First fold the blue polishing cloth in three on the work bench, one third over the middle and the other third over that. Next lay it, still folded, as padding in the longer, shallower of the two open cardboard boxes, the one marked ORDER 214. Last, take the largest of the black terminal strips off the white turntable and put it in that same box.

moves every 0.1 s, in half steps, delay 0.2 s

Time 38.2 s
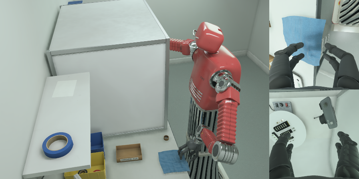C536 R485766641500600500515500401126t518426647i518574647m482574647r482426647e529717709 L566840527455589493588546514057t518537647i518463646m482463647r482537646e596749457

L497530500500500503500
L489516498500500503500
L480504497
L475498496
L475496496
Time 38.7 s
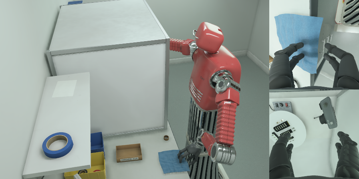C536 R485766641500600500515500401126t518426647i518574647m482574647r482426647e529717709 L564848526450586492585550513057t518537647i518463646m482463647r482537646e596755460

L475496496
L478498496e484494502
L489498498
L497498500
hold
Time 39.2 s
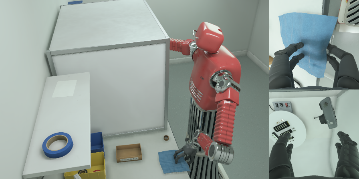C536 R485766641500600500515500401126t518426647i518574647m482574647r482426647e529717709 L558848526450586492585550513057t518537647i518463646m482463647r482537646e593754460

hold
L503494500t500496500i500503500m500504500r500497500
L506492501t500495500i500505500m500505500r500495500
L506492501t500495500m500505500
L506494501t500494500i500505500m500505500r500495500
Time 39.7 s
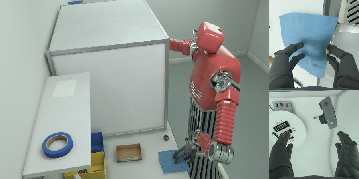C536 R485766641500600500515500401126t518426647i518574647m482574647r482426647e529717709 L558847526451587492586550513055t518535647i518464646m482464647r482536646e593753460

L506492501t500494500i500504500m500505500r500495500
L507492503t500494500i500505500m500505500r500495500
L506492501t500500499i500504500m500505500r500495500
L506492501i500504500m500505500r500495500
L506492501t500502500i500504500m500505500r500495500
